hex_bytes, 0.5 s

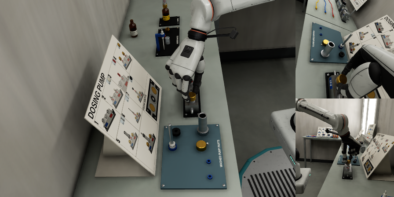R 54 717 826, -1 100 0, -63 -1 -77, 15, tips 22 40 176, 22 88 178, 10 64 89, -14 61 79, -31 59 72. Camera 793, -9 65 75, 99 14 0

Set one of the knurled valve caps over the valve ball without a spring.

80A801857800800800FF3800800800800800800800800800800800800800800800
